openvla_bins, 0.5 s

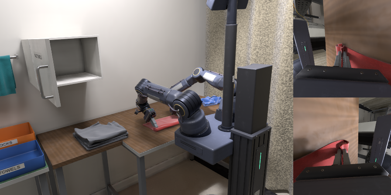R 267 156 1684, 45 77 -45, 30 -61 -74, 5. L 64 203 1563, 45 78 -44, -30 60 74, 4. Base. Camera 665, -6 -96 -28

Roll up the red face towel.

128 128 128 128 128 128 15 129 126 125 128 128 128 38 128 128 128
